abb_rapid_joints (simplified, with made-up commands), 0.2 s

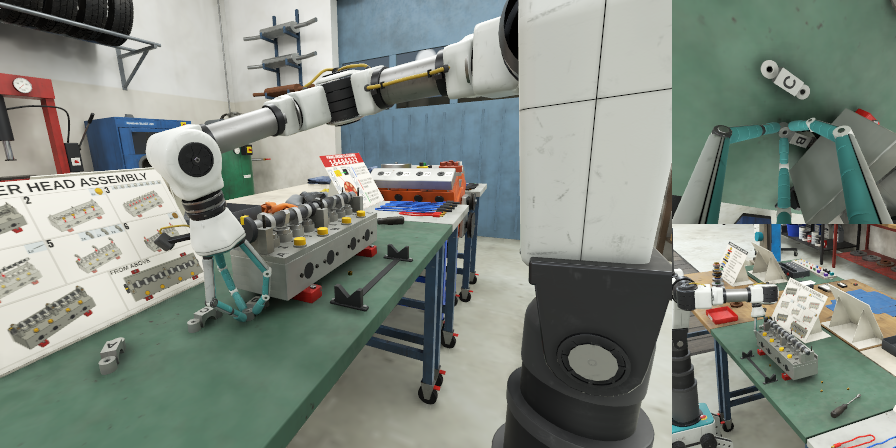R joints 92 12 -106 86 -96 89 -24, 487 2 797, 2 -28 -96, 17 -95 27, 16, tips 0 -13 198, 13 7 199, -13 8 199. Torso joints 317. Base. Camera 49 368 1083, 53 -82 -23, -84 -54 -4
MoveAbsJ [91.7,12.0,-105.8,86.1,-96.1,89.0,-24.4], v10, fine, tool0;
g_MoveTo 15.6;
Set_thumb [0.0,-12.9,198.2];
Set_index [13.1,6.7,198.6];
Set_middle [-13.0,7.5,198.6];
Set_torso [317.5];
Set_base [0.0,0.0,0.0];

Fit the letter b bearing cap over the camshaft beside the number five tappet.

MoveAbsJ [91.6,11.0,-105.7,87.2,-95.9,89.4,-22.3], v80, fine, tool0;
g_MoveTo 0.9;
Set_thumb [0.0,-3.0,195.2];
Set_index [-2.9,-1.3,192.6];
Set_middle [2.8,-0.7,192.5];
Set_base [0.1,0.1,0.0];
